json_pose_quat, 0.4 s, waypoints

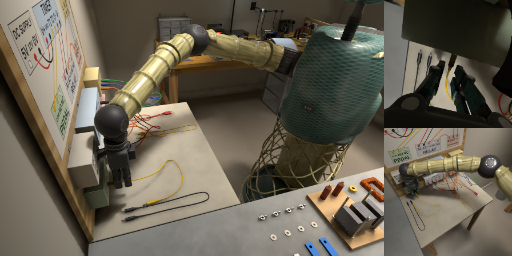R 992 -241 95, 3 -2 -100, -45 -89 1, 25. Base. Camera 1171 255 676, -56 -57 -61, -73 69 3
{"arm": {"position": [0.992, -0.241, 0.095], "rotation": [0.008, 0.973, -0.231, 0.015], "gripper": 0.025}, "base": [0.000, 0.000, 0.000]}

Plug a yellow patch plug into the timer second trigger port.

{"arm": {"position": [0.952, -0.213, 0.140], "rotation": [0.005, 0.973, -0.230, 0.012]}}
